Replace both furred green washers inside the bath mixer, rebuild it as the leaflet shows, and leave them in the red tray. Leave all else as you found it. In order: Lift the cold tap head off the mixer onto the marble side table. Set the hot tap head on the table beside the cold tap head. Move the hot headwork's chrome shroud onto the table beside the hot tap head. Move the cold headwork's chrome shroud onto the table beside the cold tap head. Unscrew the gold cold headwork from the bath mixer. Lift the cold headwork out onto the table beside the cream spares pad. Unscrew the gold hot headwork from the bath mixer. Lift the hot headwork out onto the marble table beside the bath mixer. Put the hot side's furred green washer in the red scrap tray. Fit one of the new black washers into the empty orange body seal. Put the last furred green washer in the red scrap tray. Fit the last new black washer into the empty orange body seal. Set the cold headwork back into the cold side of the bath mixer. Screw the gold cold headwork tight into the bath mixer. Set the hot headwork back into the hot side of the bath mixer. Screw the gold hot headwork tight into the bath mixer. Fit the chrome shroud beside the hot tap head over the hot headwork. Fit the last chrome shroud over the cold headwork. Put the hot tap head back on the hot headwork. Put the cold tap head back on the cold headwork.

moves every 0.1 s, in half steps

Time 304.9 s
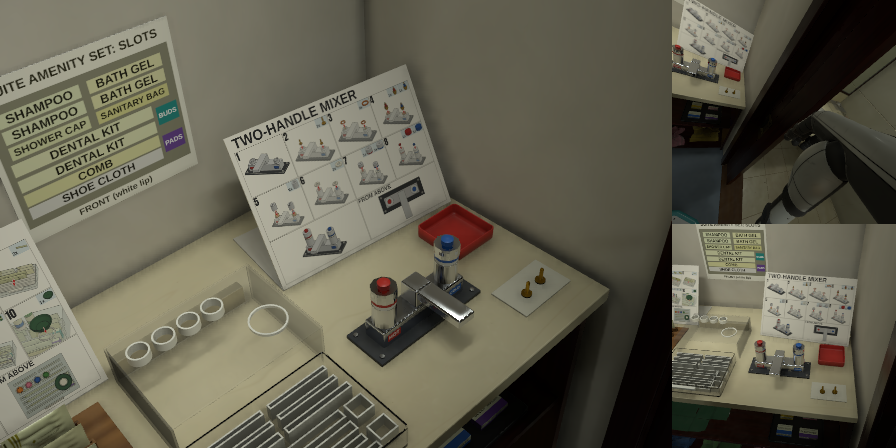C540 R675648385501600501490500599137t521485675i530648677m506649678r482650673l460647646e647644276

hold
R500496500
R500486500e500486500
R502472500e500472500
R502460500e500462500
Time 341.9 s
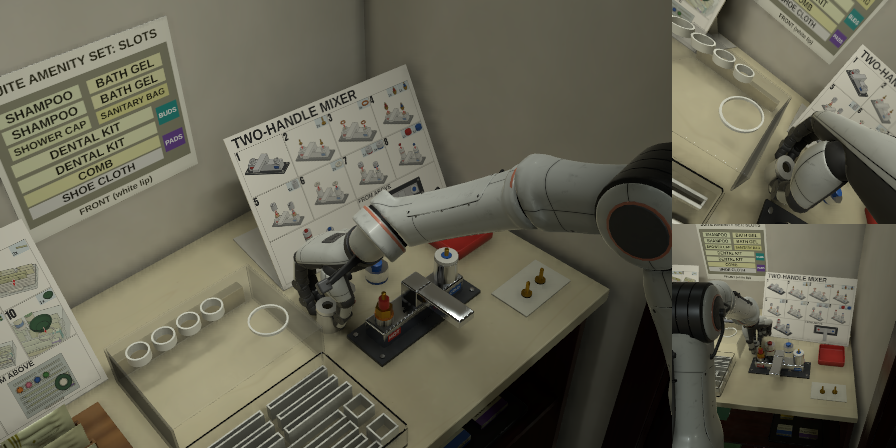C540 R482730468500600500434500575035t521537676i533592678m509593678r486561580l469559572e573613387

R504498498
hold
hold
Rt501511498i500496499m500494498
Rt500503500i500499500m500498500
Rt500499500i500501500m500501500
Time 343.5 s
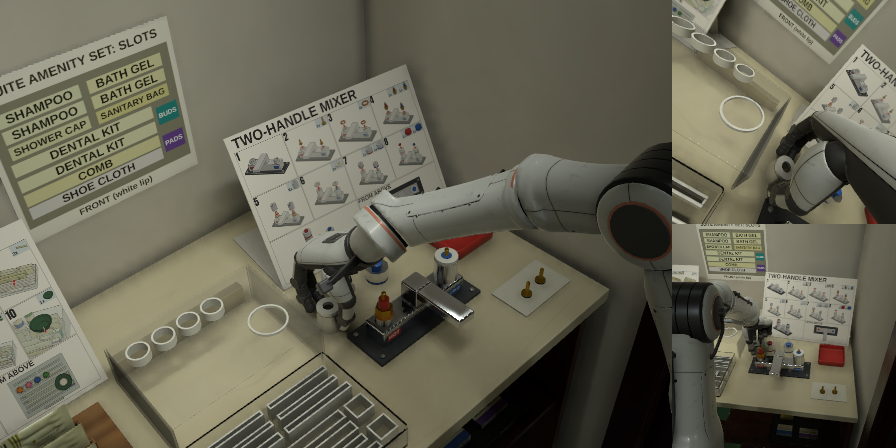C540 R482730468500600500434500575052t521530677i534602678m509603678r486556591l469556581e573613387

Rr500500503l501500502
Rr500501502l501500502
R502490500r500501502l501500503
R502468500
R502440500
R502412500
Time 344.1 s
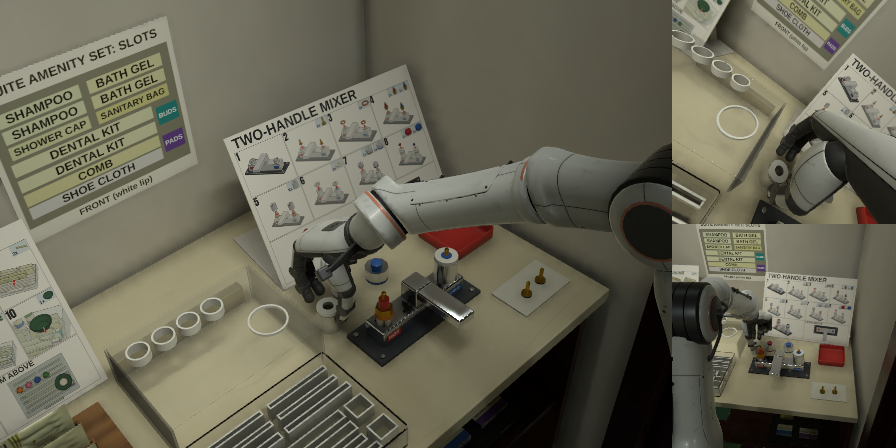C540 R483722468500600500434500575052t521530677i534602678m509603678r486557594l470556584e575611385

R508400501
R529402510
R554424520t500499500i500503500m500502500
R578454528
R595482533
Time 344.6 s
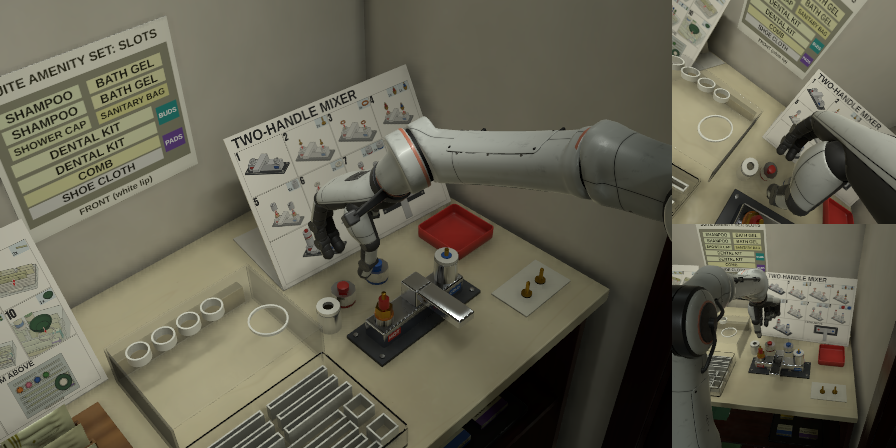C540 R496702473500600500434500575055t521529677i534605678m509605678r486557594l470556584e585607378

R603496536
R603498536
R601498534
R599498535
R601500536
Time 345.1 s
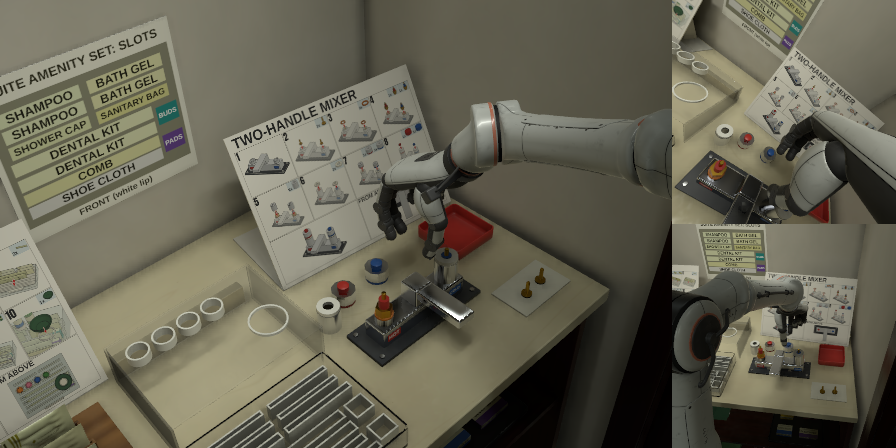C540 R526702484499600500433500575055t521529677i534605678m509605678r486557594l470556584e595605375

R595500533
R574498524
R552498518
R527500508
hold
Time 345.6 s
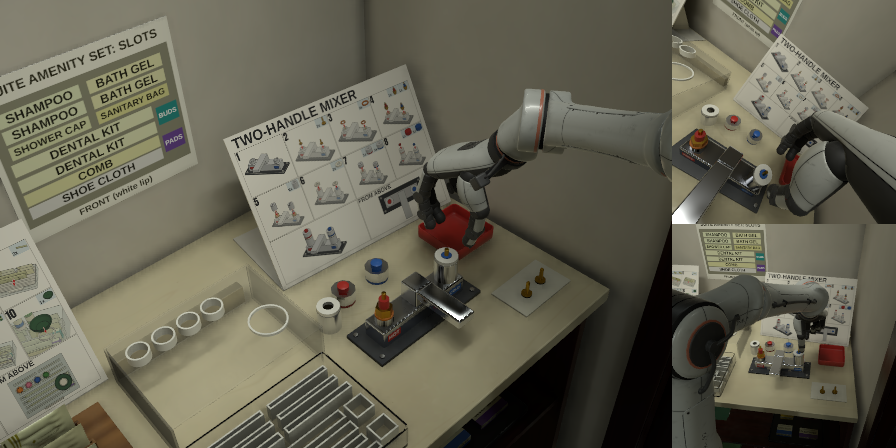C540 R538702488500600500434500575055t521529677i534605678m509605678r486557594l470556584e596605375

hold
hold
R495520490
R489542485
R491554485
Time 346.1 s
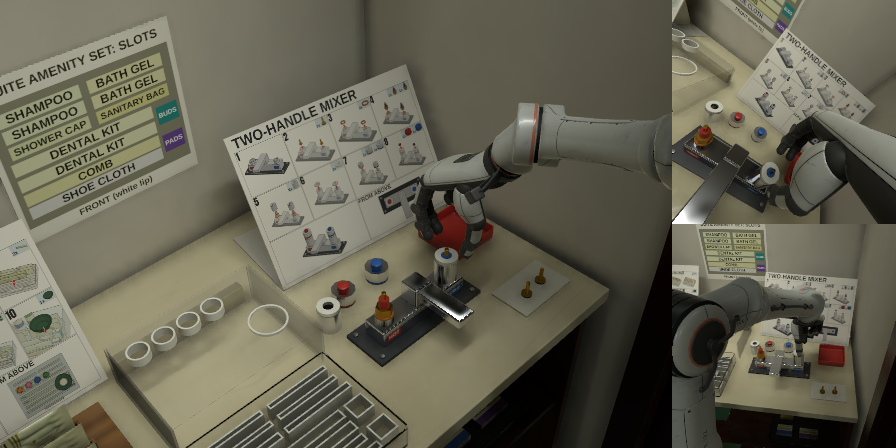C540 R536708486500600500434501575055t521529677i534605678m509605678r486557594l470556584e596605376

R493552488
R497550492
R500544496
R502526500
hold
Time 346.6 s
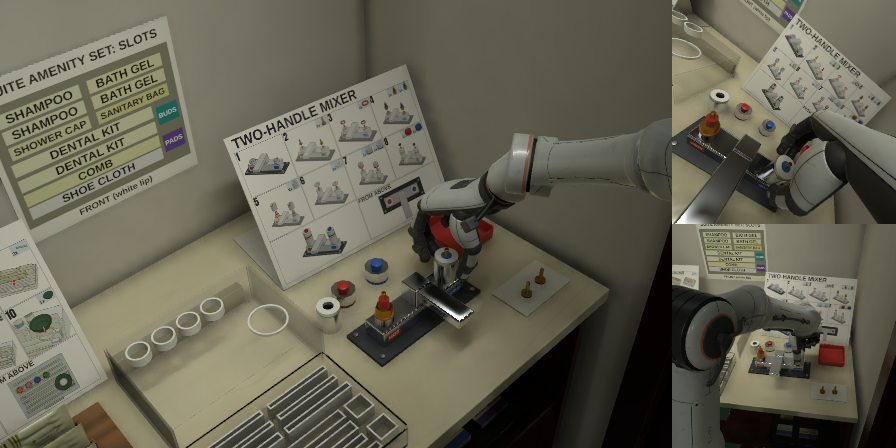C540 R535719486500600500434501575055t521529677i534605678m509605678r486557594l470556584e594606380

hold
Rt500504500i500497500m500498500
Rt500506500i500495500m500496500
Ri500495500m500496500
Rt500505500i500495500m500496500
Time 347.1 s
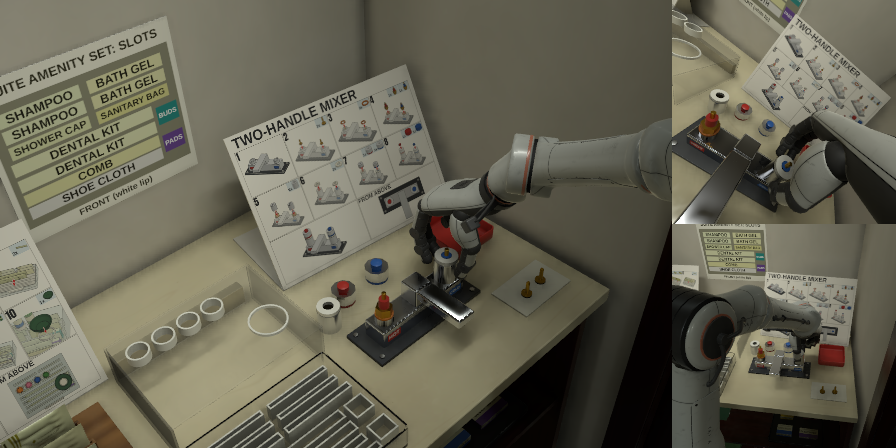C540 R535719485500600500434500575045t521534677i534600678m509601678r486557594l470556584e594606380

Rt500504500i500495500m500496500
Rt500504500i500495500m500496500
Rt500499500i500495500m500496500
Ri499500500m500496500
Rm500496501
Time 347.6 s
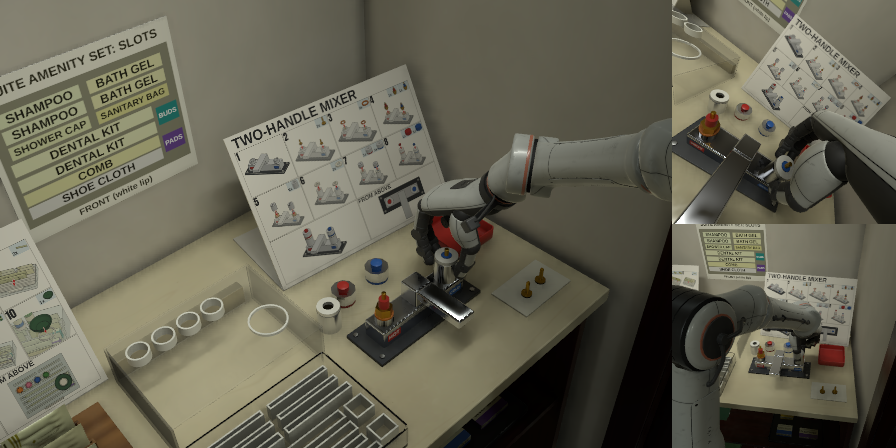C540 R535719485500600500434500575039t521535677i534595678m509595678r486557594l470556584e594606380

Ri500501500m500495500
Rt501507498i500496499m500499499r500500499
Rt501513498i500494499m500498498r500500496l500500496
Rt501512498l501500496
Rt501511498i499494499m500495498r500500496l501501496
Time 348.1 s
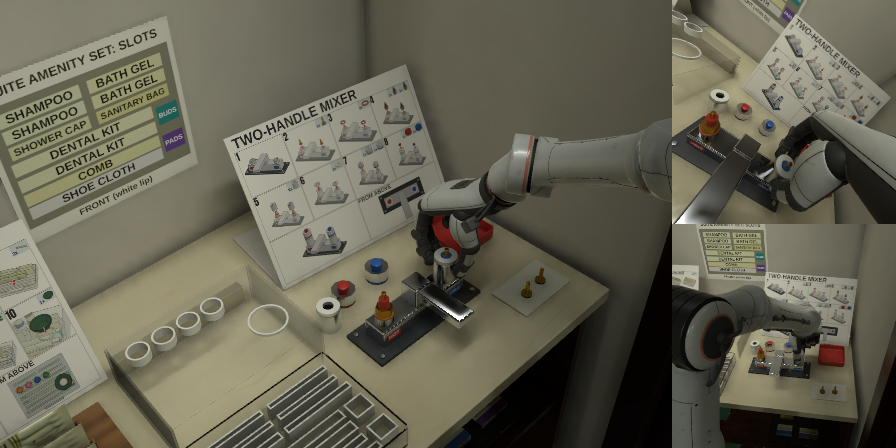C540 R535719485500600500434500575036t521537677i534595678m509595678r486557590l470556580e594606380

Rt501511497i499493498r500500496l501501497
Rr500500496l501501497
Rr500501496l500501497
R502496498r499501496l500501497
R502486498
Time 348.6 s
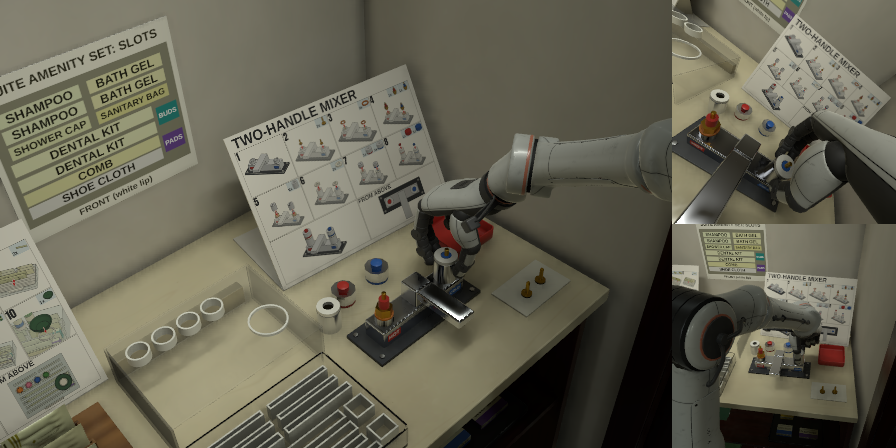C540 R535719485500600500434500575036t521537676i534594678m509594677r486557584l470558575e594606380

R500474498r499501497l500501497
R500458500
R500444500r500502498l500501498
R498424504t501513497i499493498m500494498r500502498
R491414513t501515497i499492498m500493498
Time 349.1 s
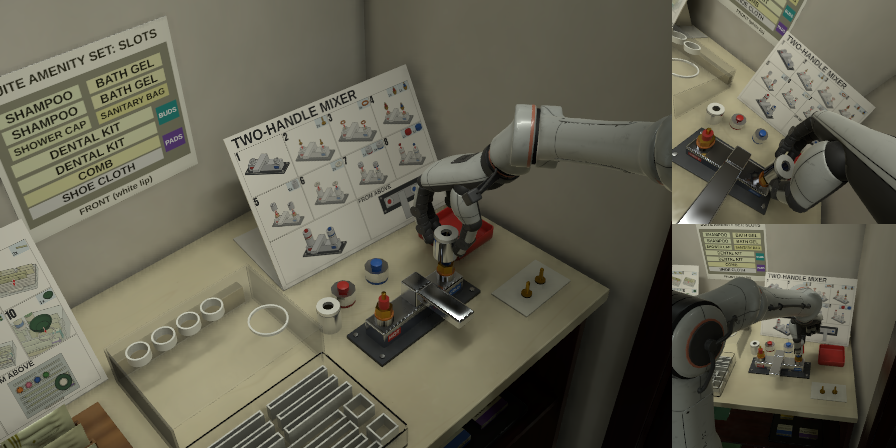C540 R535704486500600500434500575036t521537676i534594678m509594677r486559580l469560572e596605375

R471438538t501517496i499491498r500502499
R449476564
R440506577i498491498
R440516577
R453534562
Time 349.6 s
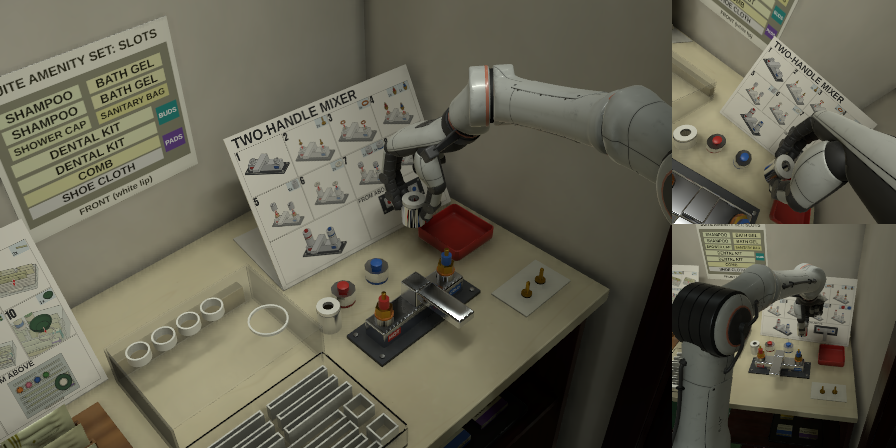C540 R521701504501600499434502575035t521538676i534594678m509594678r486561580l469560572e588610390

R465552543
R482562523
R491570511
R498574502
R500574498
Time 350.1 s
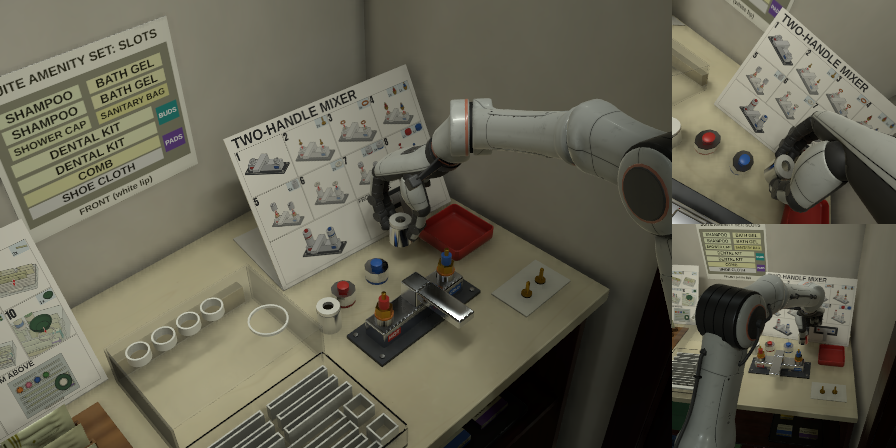C540 R517719509501600499433501575035t521538676i534594678m509594678r486561580l469560572e583616401

R502564498
R502552498
R502530498
hold
hold
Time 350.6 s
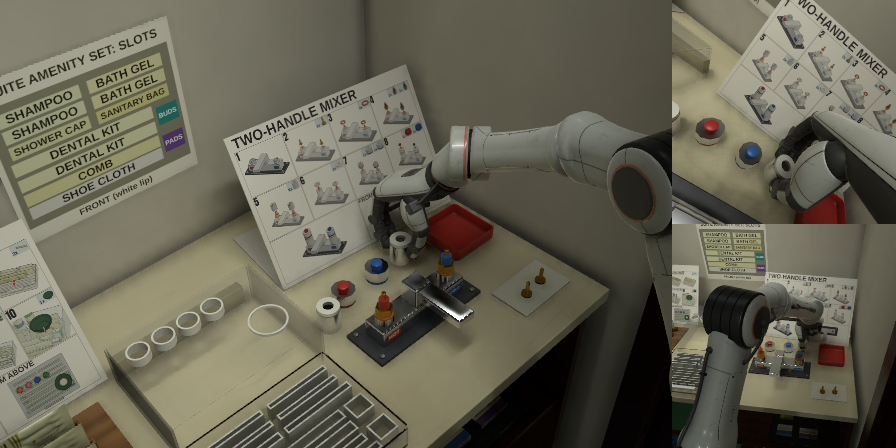C540 R517729509500600500434500575035t521538676i534594678m509594678r486561580l469560572e582618404

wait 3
R500498498
hold
hold
Rt502516497m499492497
hold
R502500498
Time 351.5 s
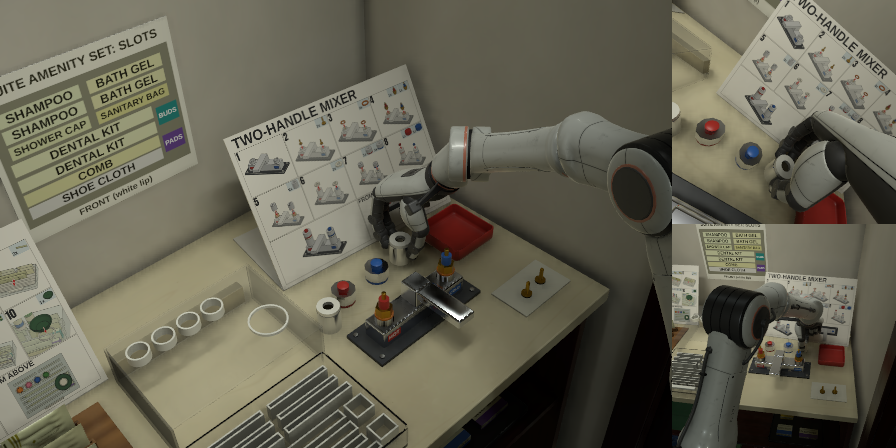C540 R517729509500600500434500575035t521538677i534594678m508594677r486561580l469560572e582618404

R502504498
R502508498
R502508500
R502508500
R500508498
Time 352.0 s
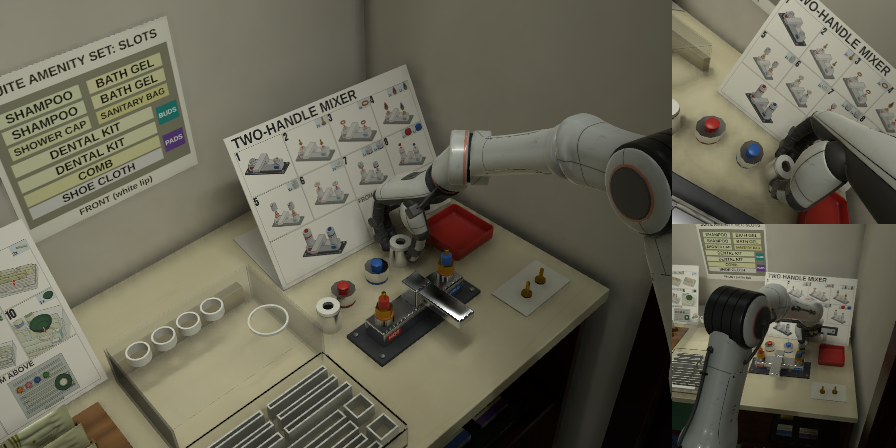C540 R517731509500600500434500575035t521538677i534594678m508593677r486561580l469560572e581619405

R502498498
hold
hold
R500498498
hold
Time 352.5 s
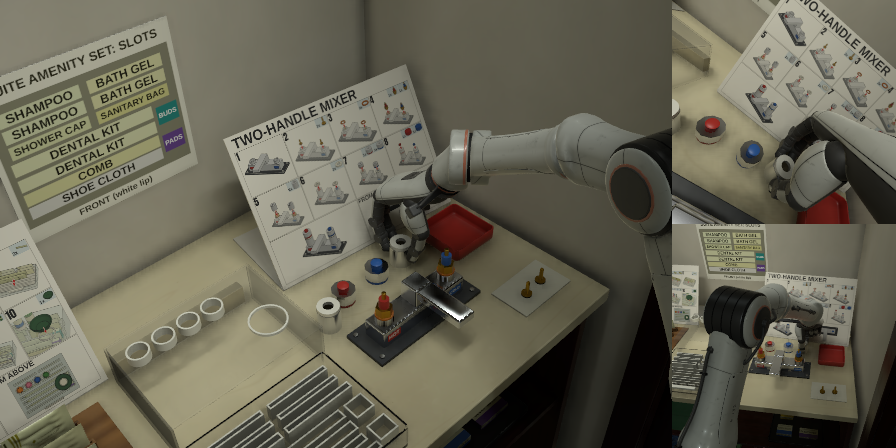C540 R517730509500600500434500575035t521538677i534594678m508593677r486561580l469560572e581619405

hold
Rt500511498i499494499m500496499
Rt500503500i500499500m500499500
Rt500499500i500501500m500501500
Rt500499500i500501500m500501500
Rt500498500i500502500m500502500
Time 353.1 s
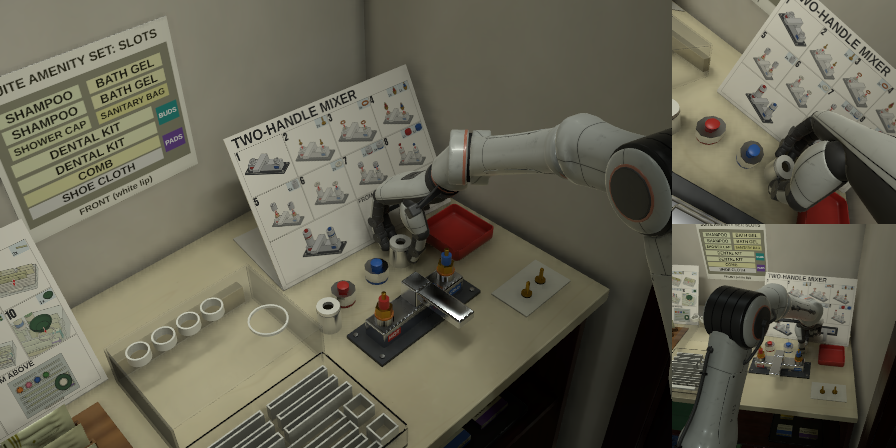C540 R517730509500600500434500575039t521535677i534596678m508595678r486561580l469560572e581619405

Rt500498500i500502500m500502500
Rt501494500i500506500m500507500r500499502l500499502
Rt501495500r500498506l501496504
Ri500504500m501504500r500498505l500498506
Rr500498509l500499504
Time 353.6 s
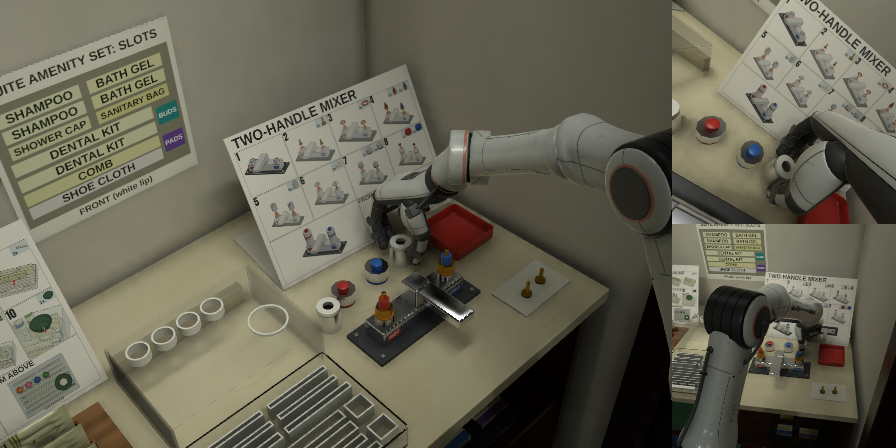C540 R517731509500600500434500575051t522530677i534602678m509602678r486558585l469557578e581619405

Rl500501505
Rt500501500r500499506
Rl501500502
Rr500500502l501500502
hold
R502490498l500499502
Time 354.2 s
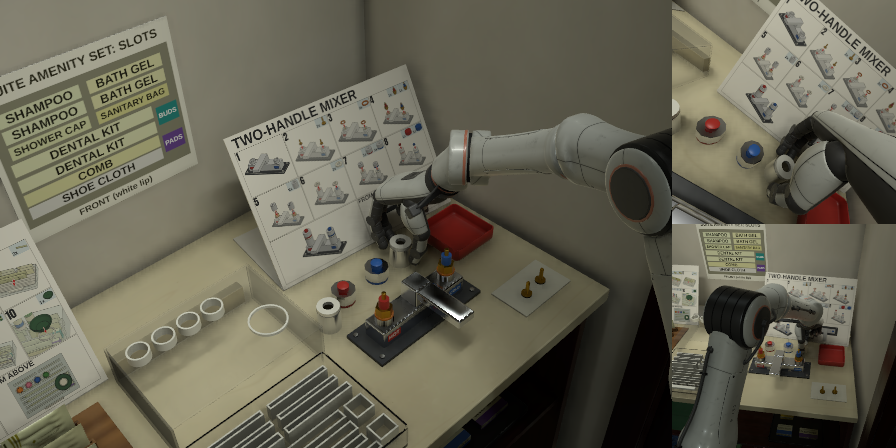C540 R517730509500600500434500575051t522531677i534602678m509602678r486557594l470557583e581618404

R502466498
R500438500
R500412500l501499501
R500404500
R502420498
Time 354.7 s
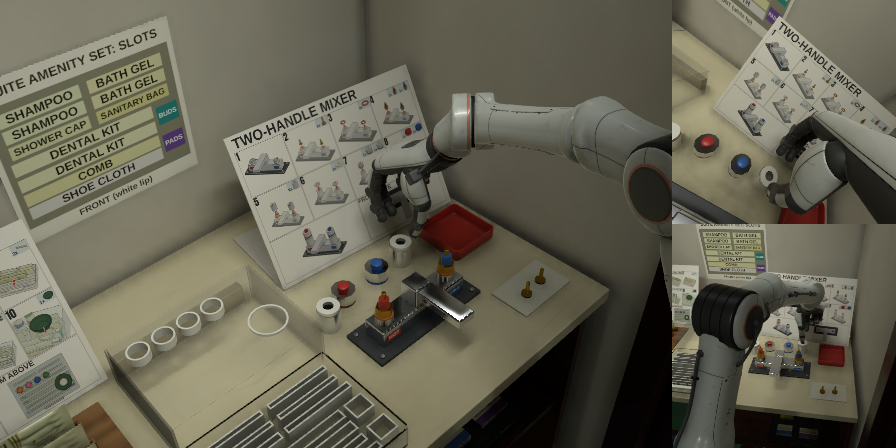C540 R517711509500600500434500575051t522531677i534603678m509602678r486557594l470555585e584615399

R502444498
R500472500
hold
hold
R502498498
hold
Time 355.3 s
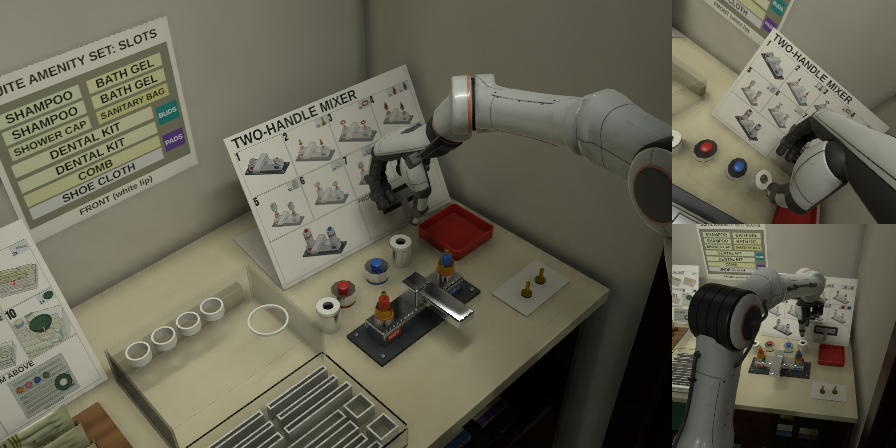C540 R517706509500600500434500575051t522531677i534603678m509602678r486557594l470555585e584614397

hold
Rt499497500i499504501m500498499
Rt499486502i497517503m498482488
Rt499470502i494531502m498465464
Rt501466499i493536497m500469446
Rt501470496i492526495m501483447
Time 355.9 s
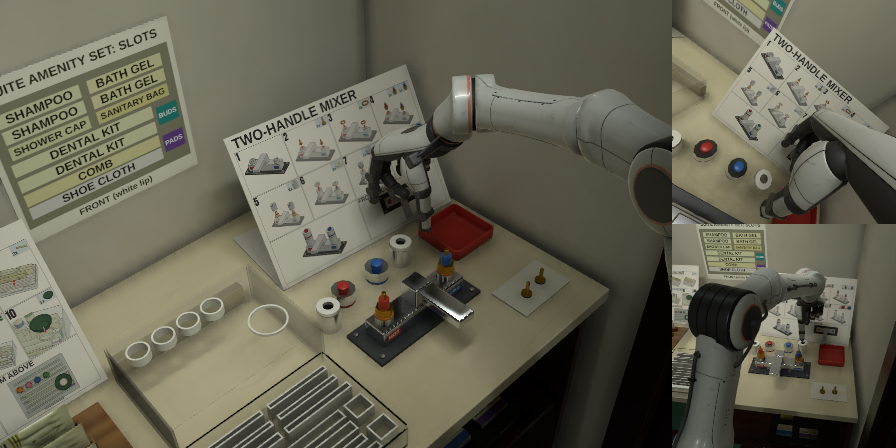C540 R517706509500600500434500575079t521501679i528636680m507567637r486557594l470555585e585614397

Ri494513496
Rm501498488
Rm501499497
Rt500505501i500499500
R504488496500504500500t500511501i500493502m500500499
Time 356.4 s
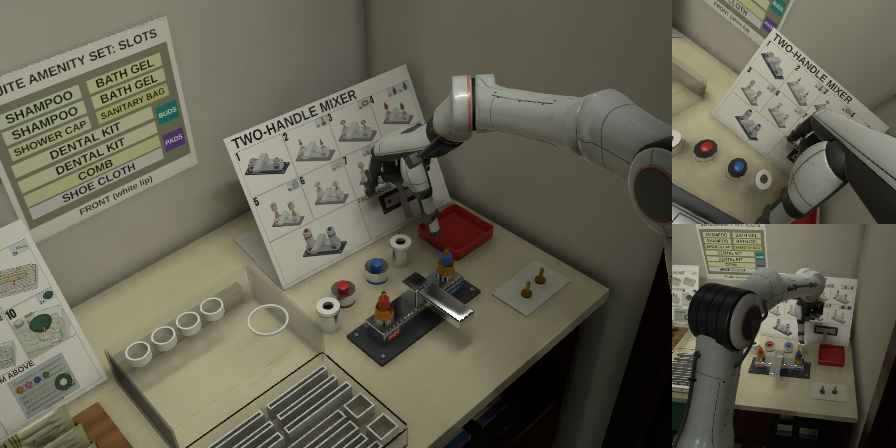C540 R517706509500600500434500575098t522486676i522648676m509562606r486557594l470555585e585614397

R507474489500510500500t500515501i500489502
R513474481502520500500t500513500i500485501
R520486472500530500500t499512500i499488500
R522498468500534500500t499513500i499489500
R522498468500534498500t500515500i500488500
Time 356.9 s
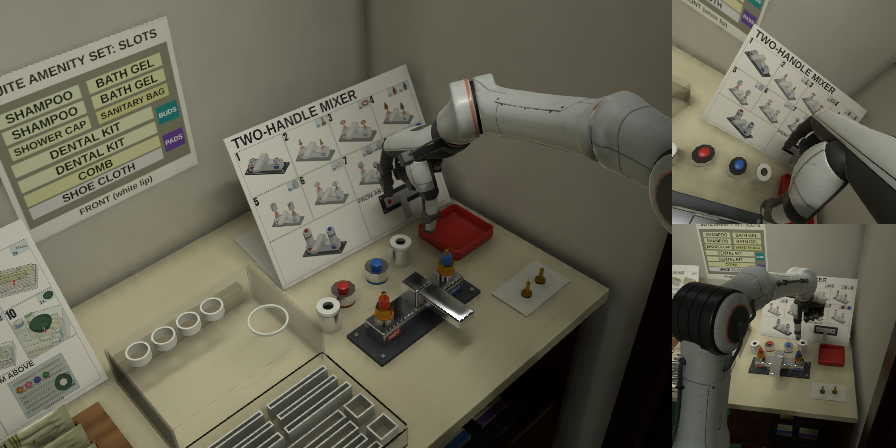C540 R520702504499600500451500587066t521508677i521628678m509562606r486557594l470555585e587610389

R522498468500534498500t500513500i500489500
R522500468500534498500t500510500i500489500
R524500468500536496500t500509500i500488500
R524498468500536496500t500508500i500488500
R522498468500534498500t500509500i500488500
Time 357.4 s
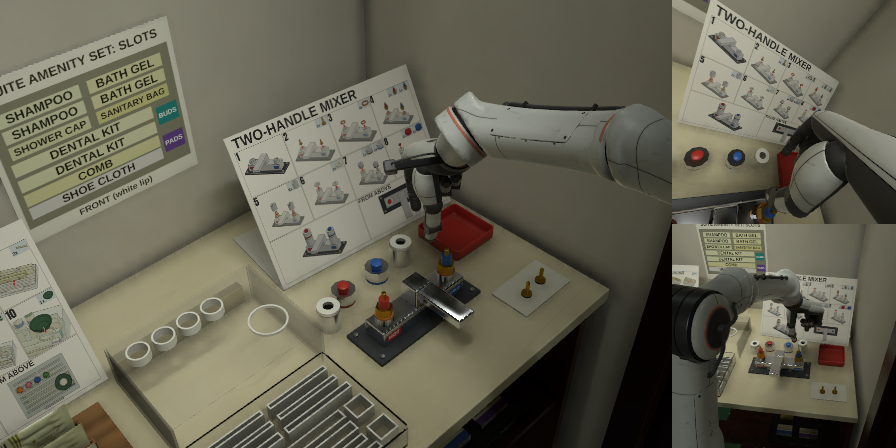C540 R527702495499600500485500599035t521528677i521606678m509562605r486557594l470555585e590606379

R522500468500534498500t500509500i500494500
R522500468500536496500t500503500i500494500
R522500468498536496500t500503500i500495500
R524500468498534498500i500495499
R522498470500534498500t501500500i500498500
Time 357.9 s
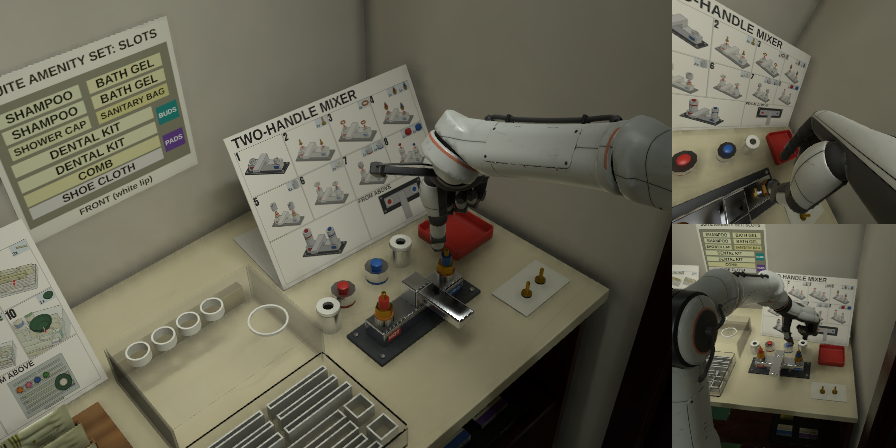C540 R532702487499600500515500599024t521534677i522598678m509561605r486557594l470555585e591605375

R520504474500530498500t501501500
R513514481498520498500t500501500
R507512489498528498500
R504506496498544498500
R500502500498566498500
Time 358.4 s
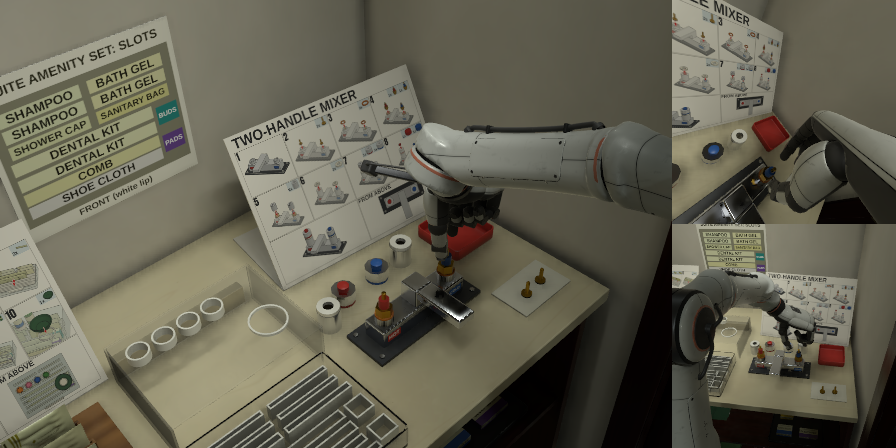C540 R535704483499600501550500587024t521535677i522598678m509561605r486557594l470555585e585607379

R500502500498584498500
R500504500498596496500
R500504500498600496500
R500504498498600498500
R500504498498600498500
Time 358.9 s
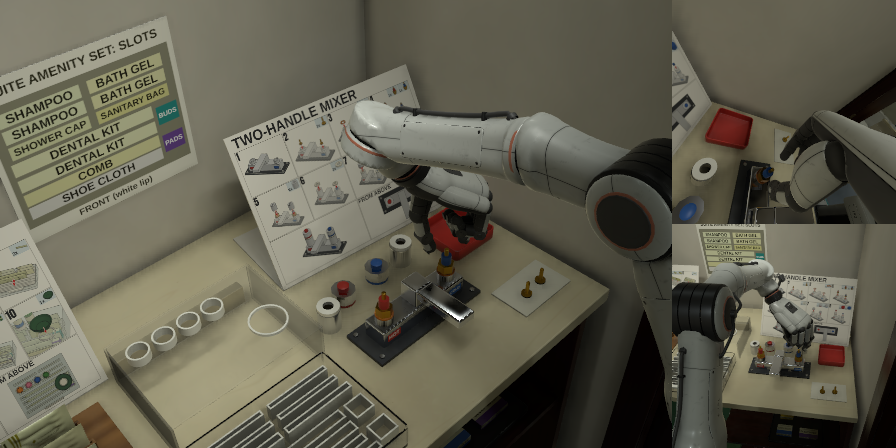C540 R535704483499600501597500523024t521535677i522598678m509561605r486557594l470555585e571617394

R500504500496590498500
R500506500496570500500
R502504498498544500500
R502502498498518500500
hold
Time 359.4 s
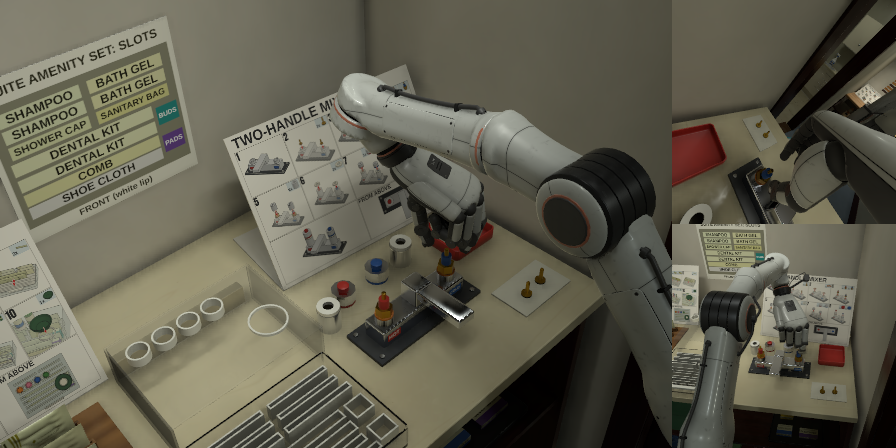C540 R535705483500600501595500469024t521535677i522598678m509561605r486557594l470555585e564628408

hold
hold
hold
R504498500
hold
hold
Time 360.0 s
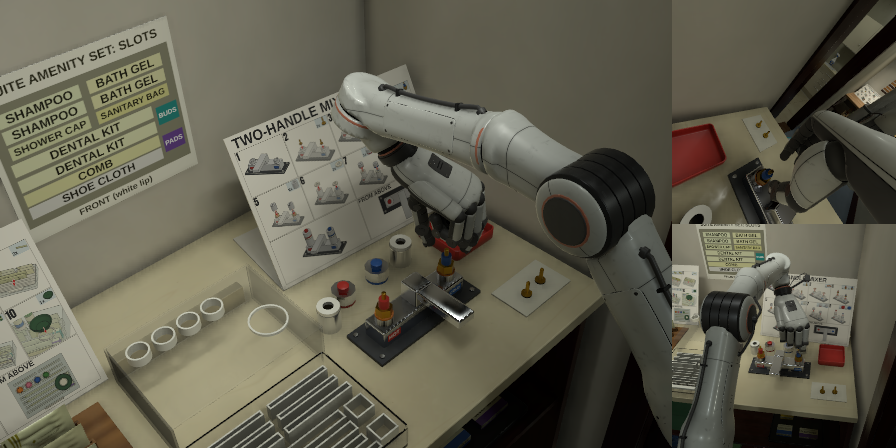C540 R535705483500600500595500469024t521535677i522598678m509561605r486557594l470555585e565628408

R502502500
R502514506
R503528512
R503540510
R502544502
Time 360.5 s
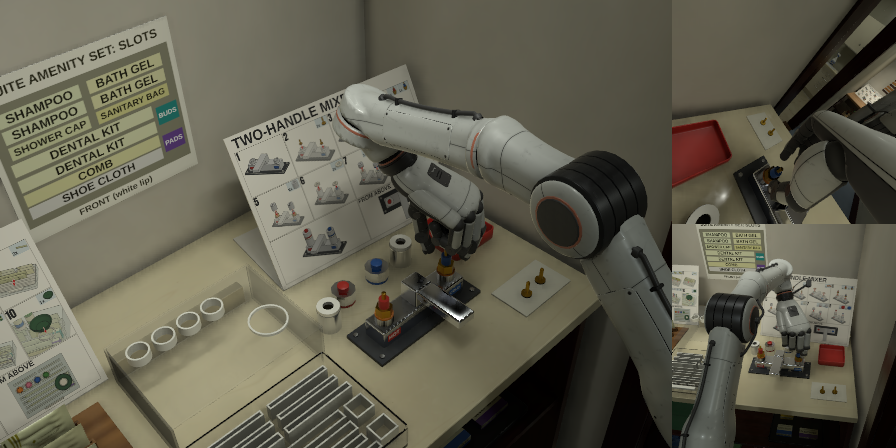C540 R535713485500600500595499469024t521535677i522598678m509561605r486557594l470555585e564630410

R502540498
R502534498
R502522498
hold
hold
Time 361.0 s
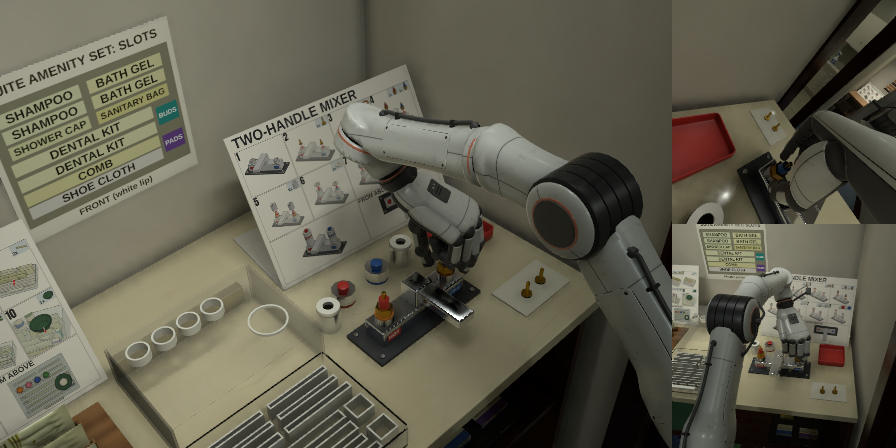C540 R535719485500600500595500469024t521535677i522598678m509561605r486557594l470555585e563631411

Rt500503500i500496500
Rt500505500i500494500
Rt500505500i500494500
Rt500505500i500493500
Rt500504500i500493500
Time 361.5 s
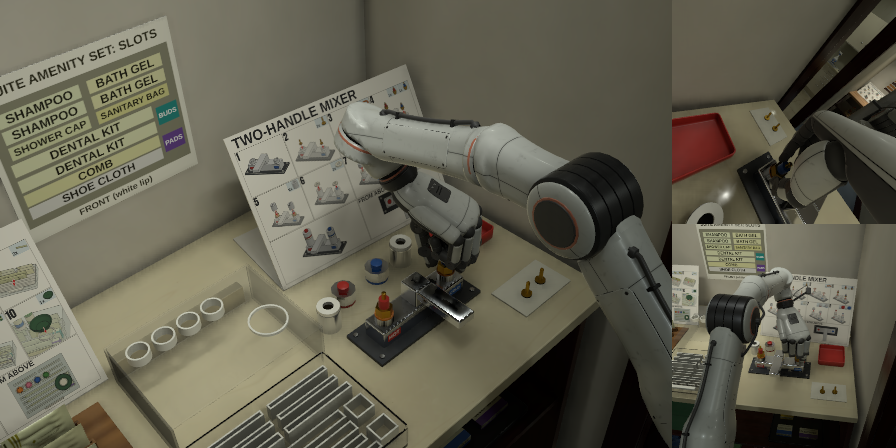C540 R535719485500600500595500469013t522542677i522589679m509561605r486557594l470555585e563631411

Rt500504500i500493500
Rt500504500i500498499
Rt500507498i501490497
Rt502524492i505474490m500500496r499500497l500501497
Rt504538484i508459482r500500496l501500496
Rt505543481i509455478m500500495r500500496l501501496
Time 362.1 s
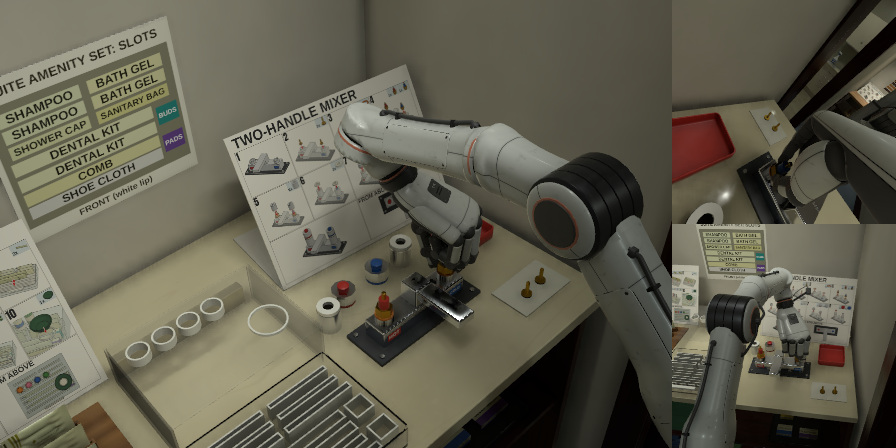C540 R535719485500600500595500469007t522546676i522586678m509562602r486557590l470556581e563631411

Rm500500495r500500496l501501496
Rt505542482r500500496l501501496
Rm500500496r500501496l500501497
Rm500500496r500501496l500501497
R502498498500496500500
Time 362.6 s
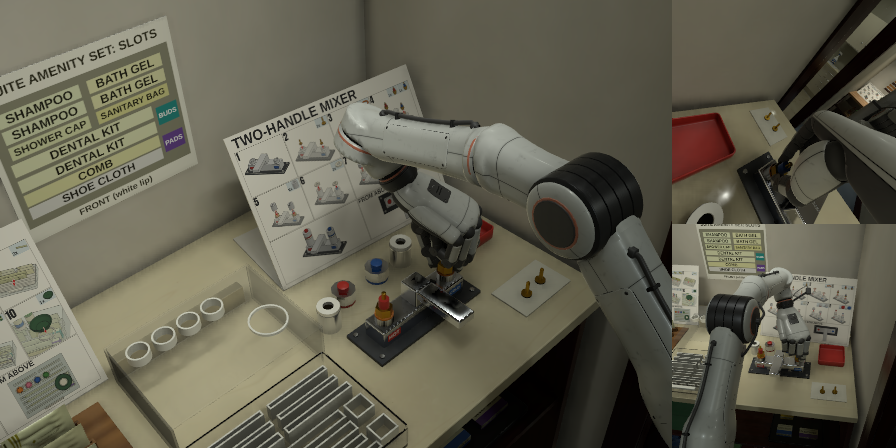C540 R535719485500600500595500469007t522546676i522586678m509562595r486558584l470558576e563631411

R502496498500476500500m500500496r499501496l500501497
R502496498500450502500
R502496498500424502500m500501496r499501497l500501498
R502496500500406500500i509456479r500502498
R502496498502398500500
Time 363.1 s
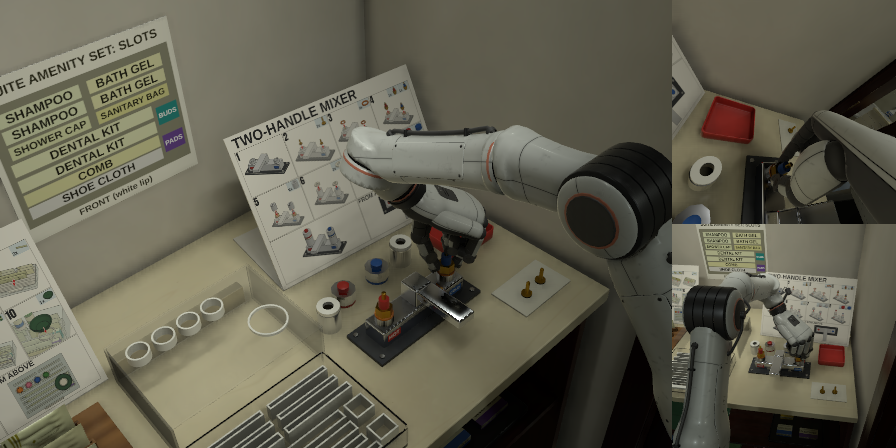C540 R535719485500600499595500532008t522546676i522586678m509563590r486559580l469559573e568621399

R502496498502400502500
R502496498502402502500
R502496498502404502500
R502498498502408502500
R504498498500416502500
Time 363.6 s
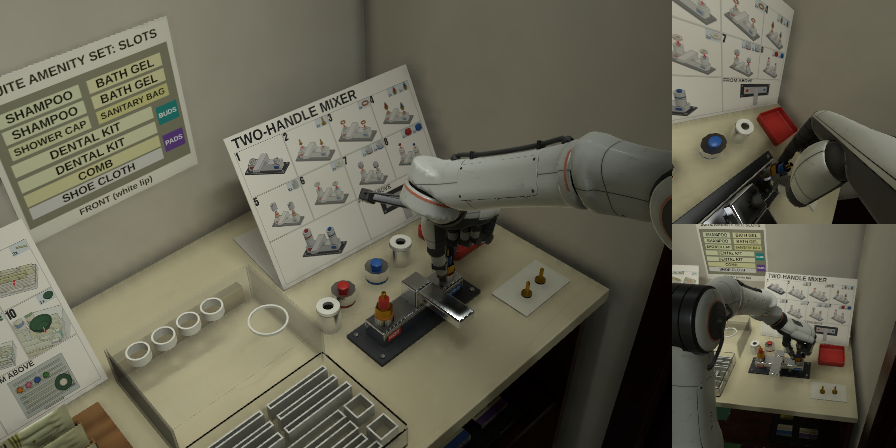C540 R535719485501600499534500594008t522546676i522586678m509563590r486560580l469559573e584608382

R504498498500418504500
R504498498500434504500
R504498498502454504500
R504498498500466502500
R502498498500470502500
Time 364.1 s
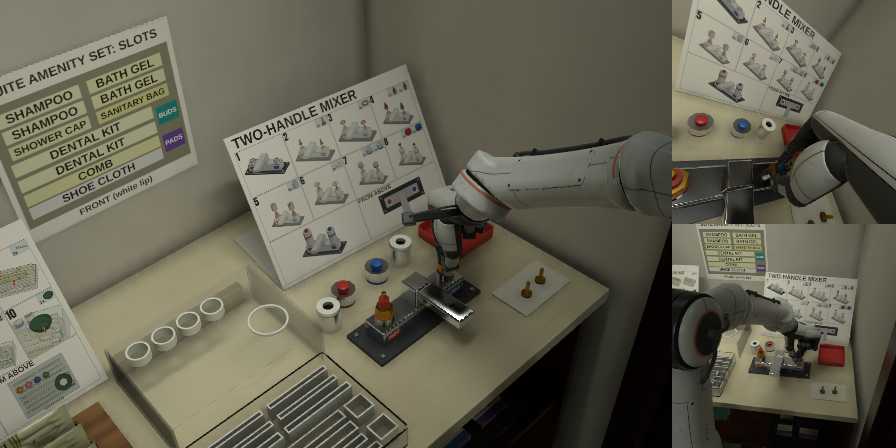C540 R535719485501600500484500599008t522546676i522586678m509563590r486560580l469559573e592605376

R502498498500470502500
R504498498500468502500
R504498498498468502500
R504498498498470502500
R504498498500470502500
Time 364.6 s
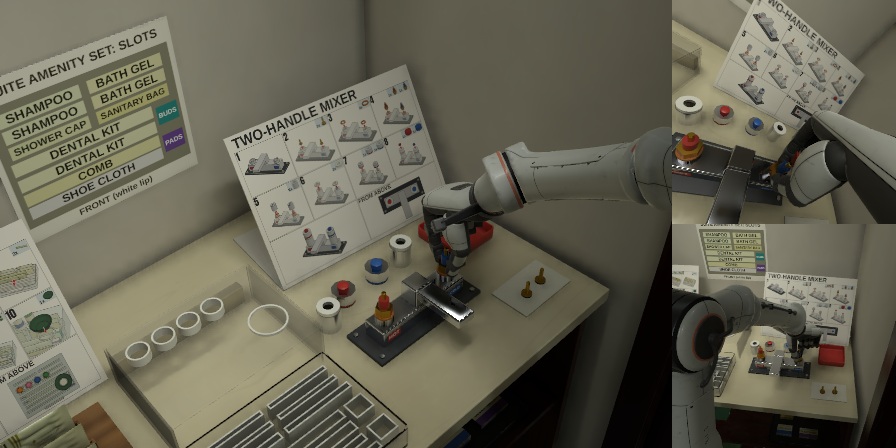C540 R535719485500600500456500590008t522546676i522586678m509563590r486560580l469559573e594605376

R504498498500472500500
R504498500498472500500
R502498500498470502500
R504498498498470502500
R504498498498470502500
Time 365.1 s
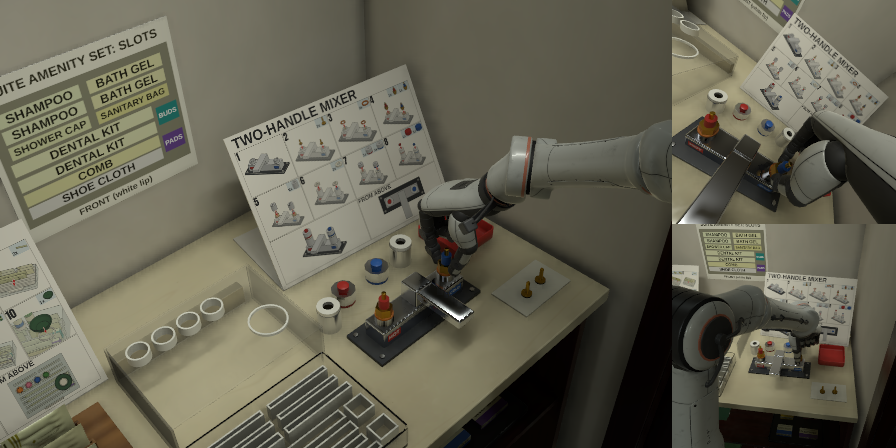C540 R535719485501600500433500574008t522546676i522586678m509563590r486560580l469559573e594606379

R502498500498466502500
R502498500498456500500
R502496500500448500500
R502496500498444502500
R502498500498436502500
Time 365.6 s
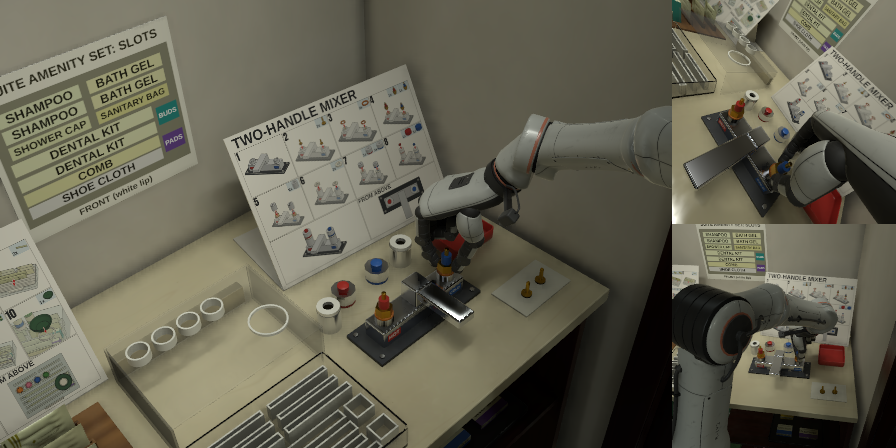C540 R535719485501600501407500537008t522546676i522586678m509563590r486560580l469559573e594608387

R502496500498420502500
R502496500498408500500
R502496500496402500500
R502496500496402500500
R502496500496416500500
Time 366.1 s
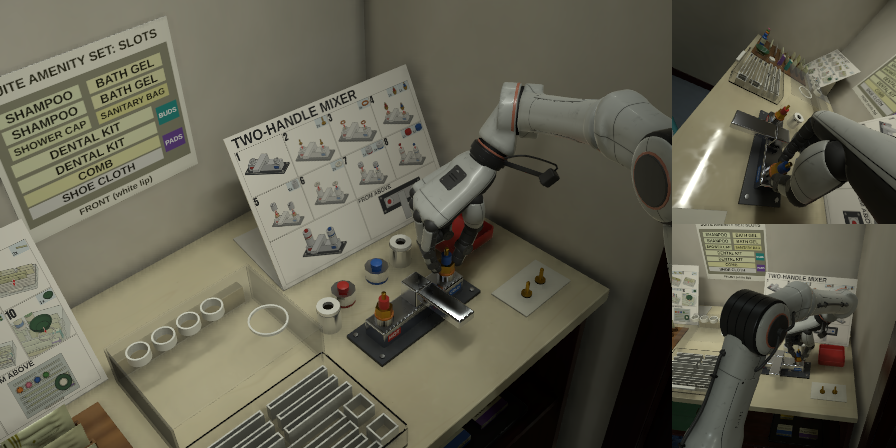C540 R535719485499600502412500453008t523546676i522586678m509563590r486560580l469559573e589619408

R502496500496432498500
R500496500496462498500t503542482i509455478m500501499r499502499
hold
R502496500
hold
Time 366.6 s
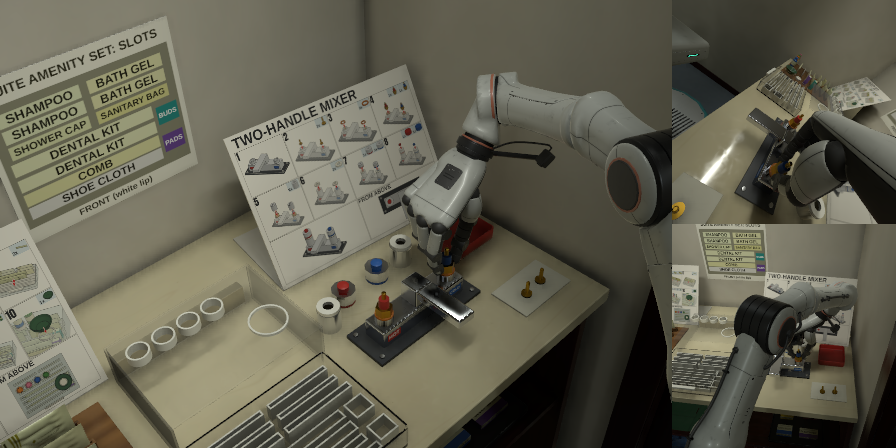C540 R535719485500600500425500434008t522546676i522586678m510564589r485561579l469559572e585626416

Rt502534487i507463484
Rt501513496i503485495
Rt500499500i500501500l500500501
Rt500499500l500500501
Rt500499500i499501500l501500500
Rt500498500i499501500l501500500
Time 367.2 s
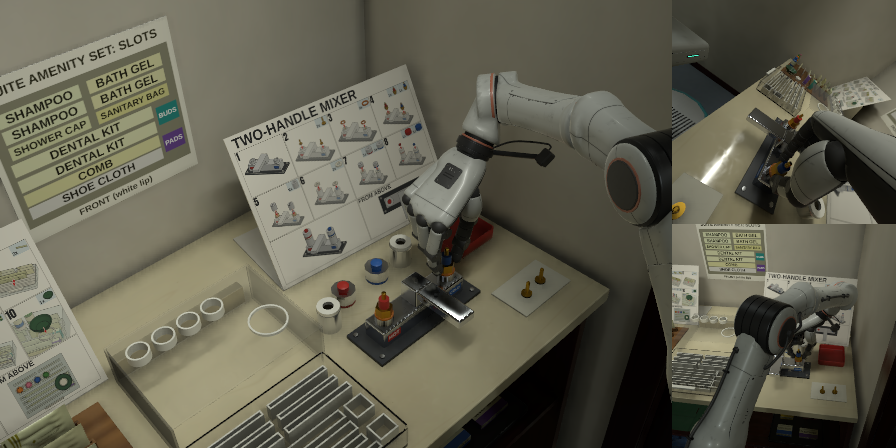C540 R535719485500600500425500434012t522544676i522589679m510564589r485561579l468559573e585626416

Rt500495500i499504500m500499502r500499501l501499501
Rt500492500i500509499m500498507r501497504l501498505
Rt500494500i500507499m500499505r501495506
Ri500503499m499499509r500498508l502497505
R500500498500502500500m499500506r500499505l501497505
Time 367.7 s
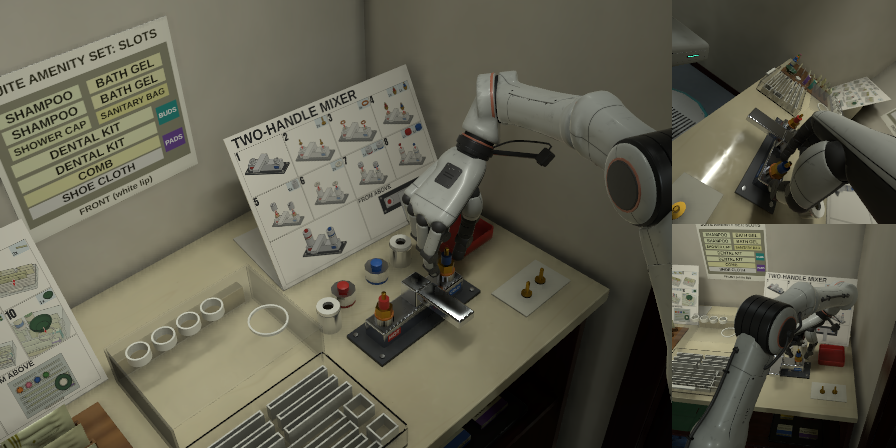C540 R535719485500600500425500434023t522536676i521597678m509562596r486557586l470556578e585626416

R500500498500522500500i500499500m499501505r500500503
R502498498500548500500m500500503r500500503l500500503
R502496498502572500500m500500503r500500503
R502496498502590500500t500501500m500500503r500500503l501501502
R502496498502596500500m500500503r500500503
